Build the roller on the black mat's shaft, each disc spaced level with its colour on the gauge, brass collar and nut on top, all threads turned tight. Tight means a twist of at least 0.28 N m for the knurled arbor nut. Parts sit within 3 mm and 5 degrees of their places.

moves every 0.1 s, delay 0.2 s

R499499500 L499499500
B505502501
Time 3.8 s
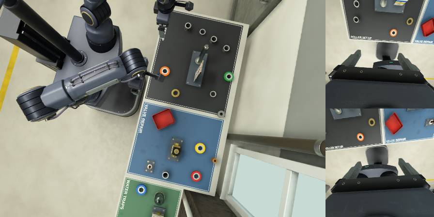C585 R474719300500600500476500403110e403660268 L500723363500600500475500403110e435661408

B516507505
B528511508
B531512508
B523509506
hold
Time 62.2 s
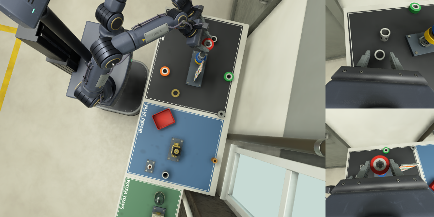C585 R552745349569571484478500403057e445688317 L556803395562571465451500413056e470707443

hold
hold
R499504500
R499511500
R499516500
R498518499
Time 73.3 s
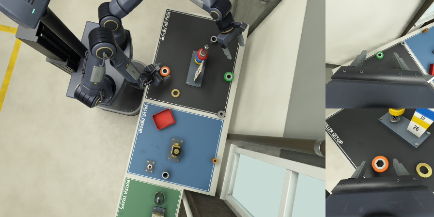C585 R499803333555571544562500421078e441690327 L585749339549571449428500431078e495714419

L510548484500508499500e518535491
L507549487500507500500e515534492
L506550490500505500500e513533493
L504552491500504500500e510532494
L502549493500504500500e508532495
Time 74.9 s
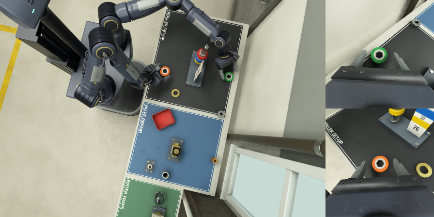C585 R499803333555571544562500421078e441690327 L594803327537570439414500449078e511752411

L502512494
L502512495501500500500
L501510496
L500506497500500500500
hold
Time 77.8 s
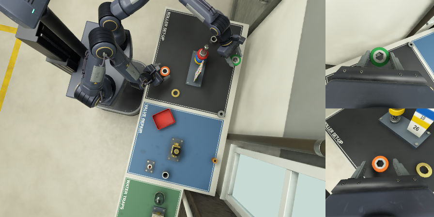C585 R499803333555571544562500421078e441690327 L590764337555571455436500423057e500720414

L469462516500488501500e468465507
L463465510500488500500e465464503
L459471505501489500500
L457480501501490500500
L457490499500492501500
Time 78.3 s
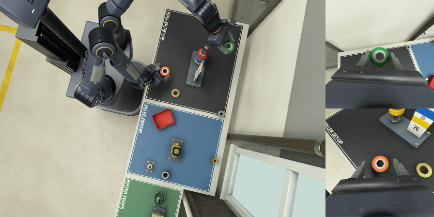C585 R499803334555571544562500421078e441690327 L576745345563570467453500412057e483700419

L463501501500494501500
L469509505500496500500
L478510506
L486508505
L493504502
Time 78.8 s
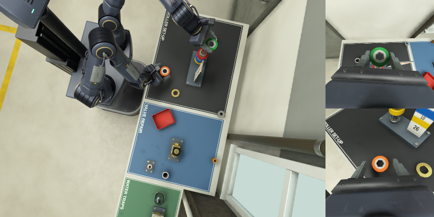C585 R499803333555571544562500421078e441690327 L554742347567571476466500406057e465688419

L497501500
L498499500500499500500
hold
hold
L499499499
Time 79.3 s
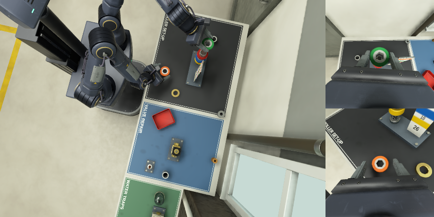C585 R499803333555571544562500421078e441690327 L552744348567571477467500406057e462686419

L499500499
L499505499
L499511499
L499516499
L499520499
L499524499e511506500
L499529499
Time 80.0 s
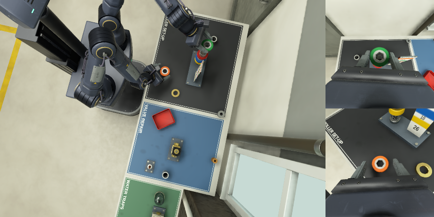C585 R499803333555571544562500421078e441690327 L552749348567571477467500406057e463687419

L499532499
L498530499
L498522499
L498515499
L499507499
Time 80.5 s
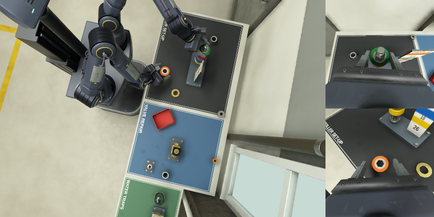C585 R499803333555571544562500421078e441690327 L552764348567571477467500406057e469690418

L499502499500500500515
hold
hold
hold
L499499500
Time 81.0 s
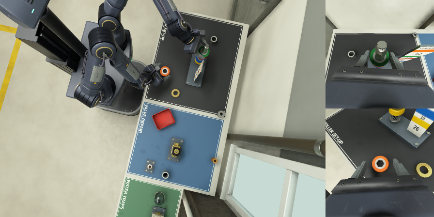C585 R499803334555571544562500421078e441690327 L552769348567571477467500406066e471691417

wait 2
L492498502
L484497505
L472495510
L466495515500500500484
L474501521500501500500
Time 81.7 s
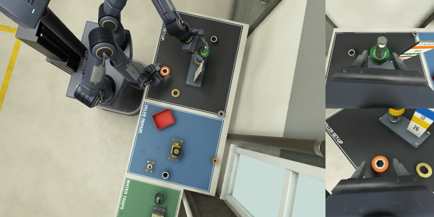C585 R500803333555571544562500421078e441690327 L550769349567571477467500406072e468689418

L486508526500502500500
L499517534500503500500
L509522538500504500500
L517525539500505500500
L524525536500505500500e518514515
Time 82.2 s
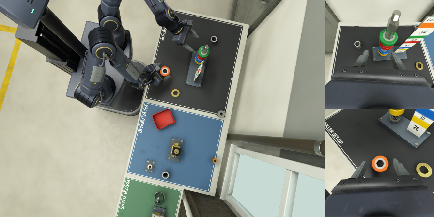C585 R499803333555571544562500421078e441690327 L539771362566570475464500407059e454684421

L530524530500505500500e526520517
L536524525500504500500e531529525
L540523519501504500500e534541533
L540522512501504500500
L534521505500503499500
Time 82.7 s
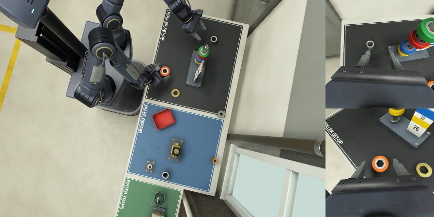C585 R499803333555571544562500421078e441690327 L554786380563571468456500410056e465694430

L525520498500502499500
L515515494
L509510495501501500500
L504504497
L501501498
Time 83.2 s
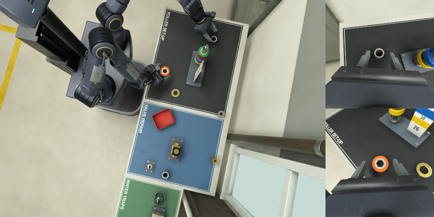C585 R499803334555571544562500421078e441690327 L570798383562571466452500412056e480712439

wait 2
L499499500
hold
L499500499
L501505498
L502510497
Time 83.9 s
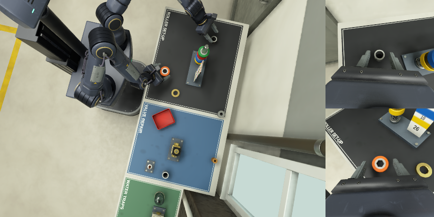C585 R499803334555571544562500421078e441690327 L571799382561571466451500413056e481713438

L504514496500500499500
L504516496
L503513497
L501508499500500500473
L499504499
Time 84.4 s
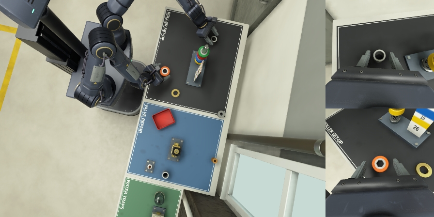C585 R499803333555571544562500421078e441690327 L574806381562571466451500413056e486714433

L499501499
L499500499
hold
hold
hold
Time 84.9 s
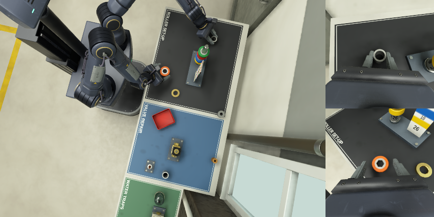C585 R499803334555571544562500421078e441690327 L574808380562571465451500413035e488714431

hold
L499491499500498500500e497496500
L499481499500496500500e493491500
L498465499500494500500e486482499
L498452499500492500500e480475496
L495446494500491500500e478472492
L493445490500490500500e477471488
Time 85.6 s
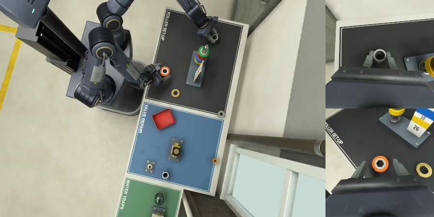C585 R499803334555571544562500421078e441690327 L574800381564571469456500410035e484709431

L490446486500490499500e477472485
L487448483500490500500e478475485
L485451480501490500500e480479485
L484452477500490500500
L482452475500490500500
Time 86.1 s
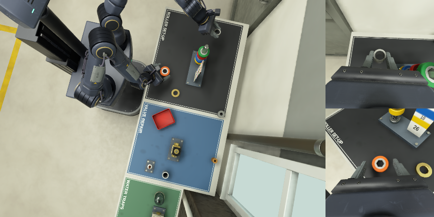C585 R499803333555571544562500421078e441690327 L570771375568571481473500404035e471694424

L481454474500490500500
L480456473500490500500
L480461472500491500500
L479474471500492500500
L480490472501494500500
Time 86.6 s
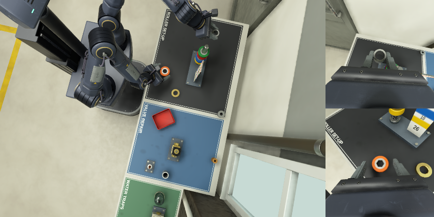C585 R499803333555571544562500421078e441690327 L561747362570571494492500400035e463686416

L485501478
L490505486500499500500
L494505493
hold
L498500499
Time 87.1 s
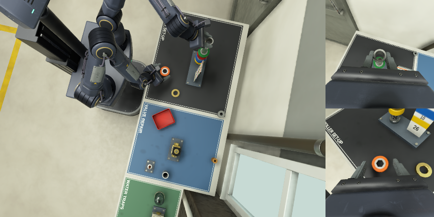C585 R499803333555571544562500421078e441690327 L553741350571571501501501400035e465685410

hold
hold
hold
L500505500500499499500
R499499500500500499500 L500511501
L500515500500500499500
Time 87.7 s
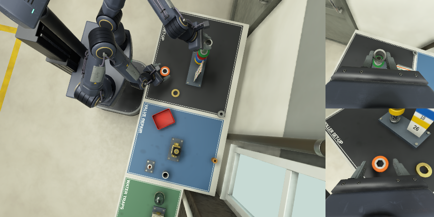C585 R499803333555571544562500421078e441690327 L552742349571571501501500400035e465685410

L499516500e507504501
R499500499 L499520500
L499524499
R501504501 L499525499
R503508503500499500500 L498524499
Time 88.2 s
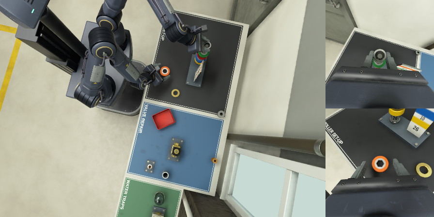C585 R499803333556571544562500421078e441690328 L552752349571570501502500400035e468686410

R504511503 L498518500
R504512503 L499510500
R502510502 L499505500
R500507501
hold
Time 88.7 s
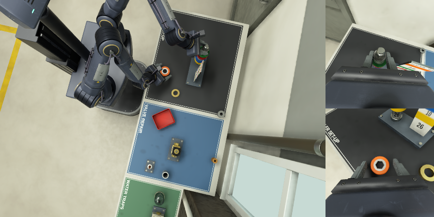C585 R501809335555571544562500422078e446695331 L552762349571570501502500400035e472688408

L499500499
R499499499500500499473 L499500499500500500516
R499500499
R499500500500500500500
hold
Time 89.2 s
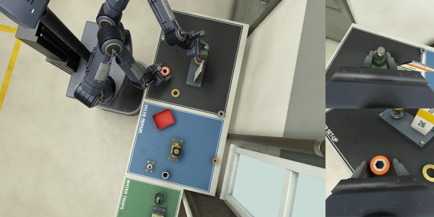C585 R502810335556570544562499422078e447697332 L552762349571570502502500400035e472688408

hold
hold
L499499500
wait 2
R500494499500503500500 L491498499
R500486499500506500500 L482496499
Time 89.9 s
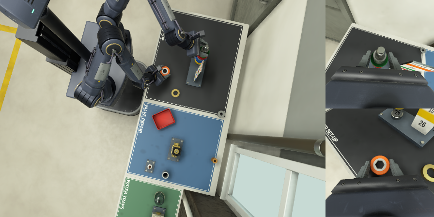C585 R502810335556570544562500422057e447697332 L552763349571570501502500400051e472688408

R500473498500510500500e468478493 L472494501
R500463497500515500500 L467493505
R502458498500517500500 L478494513500499500500
R505457498500518499500 L493495523
R509457499500519499500 L508499536500498501500
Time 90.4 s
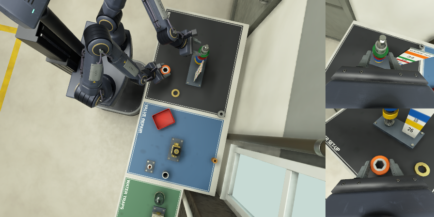C585 R502800334561571535550500413057e434688329 L542761350572570501502500400051e465685410

R510458501500519500500 L517501545500497500500
R514460502500518500500 L521505548500496500500
R517461502500518500500 L521508549500496500500
R520463504500518500500 L520512547500497500500
R522463505500519499500 L520516546500497500500
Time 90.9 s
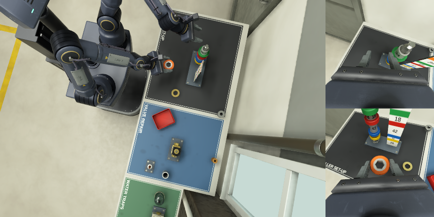C585 R507777335570571513518500402057e413679319 L546761370571570504506500400051e456683416

R523463505499519499500e501505514 L520520546501497500500
R522463505499518500500e507506514 L519523545501497500500e513509510
R522463503500518500500e511508517 L518525542500497500500e516512511
R522464504500518499500e515511520 L516526540500496500500
R525466506500518499500 L514524534500497500500
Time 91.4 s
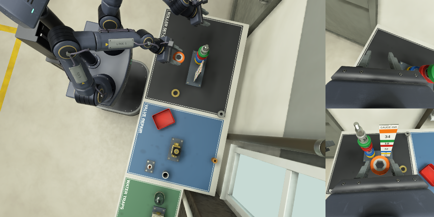C585 R520757338570571488483500401057e411681324 L558771395570571509512500401051e459686421

R529470508500518499500 L511521528500498500500
R536481511500516500500 L507515519500498500500
R541493513500513500500 L504509511
R538503512500510499500 L502504506
R530507511500506499500 L501501502
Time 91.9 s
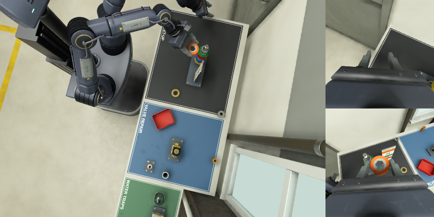C585 R535741342562571466452500412057e425690337 L565784413569571512517500401051e467692425

R520506508 L499499500
R513504504500501499500
R506501502
hold
hold
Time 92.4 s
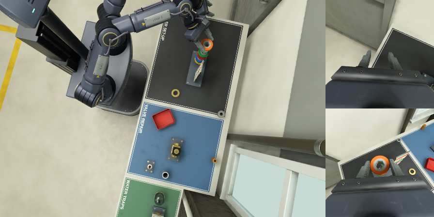C585 R551744347557571459442500418057e443702343 L566785415569571512517500402051e468693426

R499499499
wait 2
R499504499
R498510500
R498514500
R498515499
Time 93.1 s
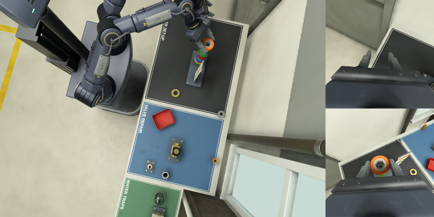C585 R551745348558571459442500418057e444703343 L566785415569571512517500401051e468693426

R499515499
R499515499
R498512499
R498508500
R498504499
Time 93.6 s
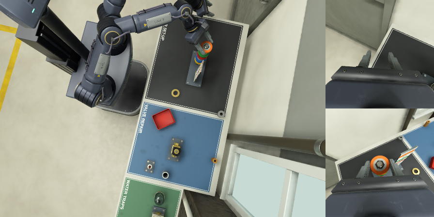C585 R552754348558570459442500418057e444705345 L566785415569571512517500401051e468693425

R498502499500501500515
hold
hold
hold
R499500499
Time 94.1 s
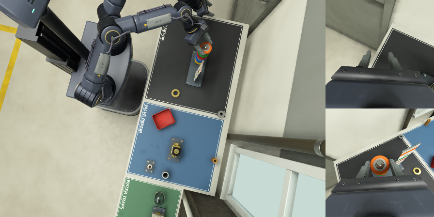C585 R551756348558570458442500419057e444706346 L566785415569571512517500401051e468693425

hold
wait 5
R498498499
hold
hold
hold
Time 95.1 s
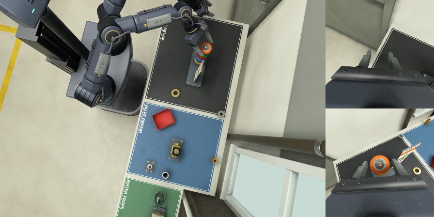C585 R551756348558570458441500419072e444706346 L566785415569571512517500401051e468693426

R496492501 L496499494500502501500
R493483503 L492500488500505502500
R488469507 L486501479500510505500
R485460509501500500490 L482503472500514508518
R488461505501499500500 L479504467500515509500
R495470498500498500500 L478505466500516509500
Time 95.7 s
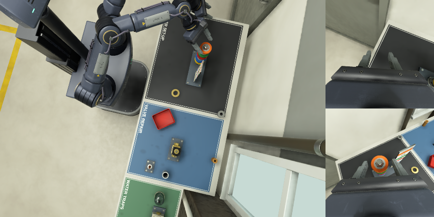C585 R549749350558570458442500419072e442703345 L563786410567574507509500400051e466692425

R507486485500496500500 L477504466501517509500
R518500473500494500500 L477504466502517509500
R525511464500492500500 L477504465502517509500
R528517460500491500500 L477505465502518508500
R528521457500491500500 L476504464502519506500e506507506
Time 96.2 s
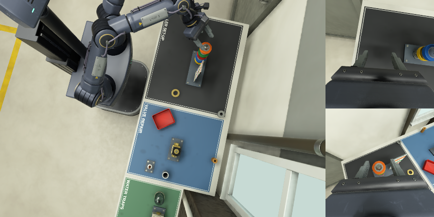C585 R550738346560571462446500416062e442698339 L552788392553584489479501402068e465692427

R525522458500491499500 L476503464502518504500e507506505
R522524457500491499500 L476503464501518502500
R519525458500491500500 L476503463500519500500
R517529456500491500500 L476503462499519498500
R514530458501491500500 L477503462497518497500
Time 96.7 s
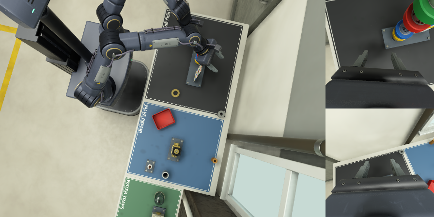C585 R565749323565571473461500408062e450695327 L539791373539589477448500415069e468695429

R510532459500491500500 L477502464495518496500
R508534458500491500500 L478502464494518495500
R505536459500491500500 L479502465493517495500
R502536459501491500500 L479501465492517495500e514513504
R500537460501491500500 L478501465492517495500e516515504
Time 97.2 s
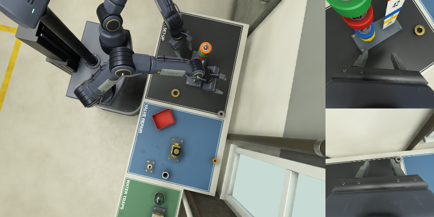C585 R573765303568571483476500403062e460695309 L529792355534586461424500435069e471697428

R500537461500491500500 L479502464492516496500e519517500
R501538463500492500500 L481506458492516497500e527520492
R503539464500492500500 L484509452493516498500
R508537472500493500500 L489513448494514498500
R511532481500495500500 L494515448496511499500
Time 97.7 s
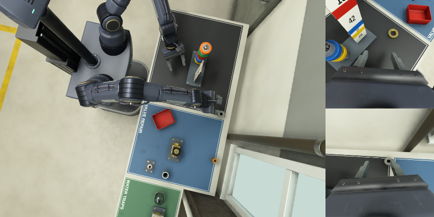C585 R575787279570571496494500400062e468702283 L517794333524575438406500465069e481704428

R511522491 L498514456498508500500
R508514497500499500500 L500513464499506500500
R504507500 L501509475
R501503500 L501506484500502499500
L500502492
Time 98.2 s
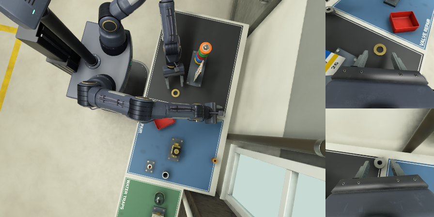C585 R580802270570571501501500400062e475715269 L515801309512571430402500483069e498714411

R500499501 L500501497
L500499499
hold
hold
hold
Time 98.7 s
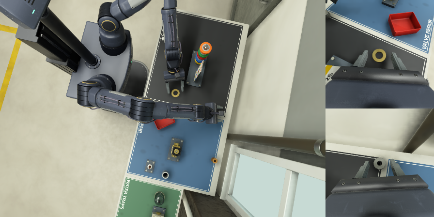C585 R581804270570571501502500400062e476716269 L516804303511571430401501485069e500716406

hold
R499499501 L499500501
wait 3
L499504497
L499508495500500501500
L499510494
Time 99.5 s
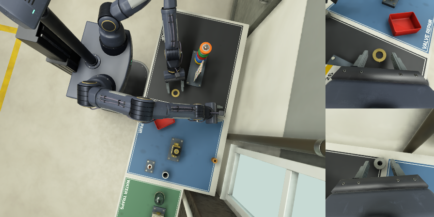C585 R581804271570571501502500400062e476716269 L516804303511571430401501485069e500716406

L500512495
L499510496
L499506498
R499499501
hold
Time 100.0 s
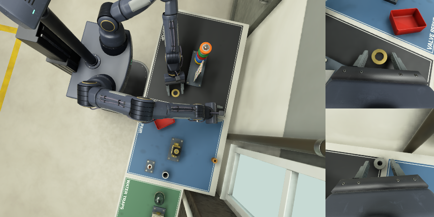C585 R581804271570571501502500400062e476716269 L516810300510571430401500485069e502716400

L499500501500500500473
L499501500
hold
hold
hold
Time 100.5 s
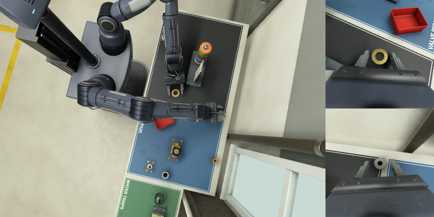C585 R581804271570571501502500400062e476716269 L516810300510571430401499485056e502717399

hold
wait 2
L498493505500498499500
L498485510501494499500
L498471517501489499500
L500459523500485500500
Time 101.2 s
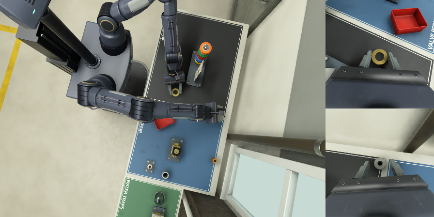C585 R581804271570571501502500400062e476716269 L516809301512571430401500483047e500714397

L504452526499482500500
L508451526500481500500
L513450522500481500500
L517449520500481500500
L520449518500481500500
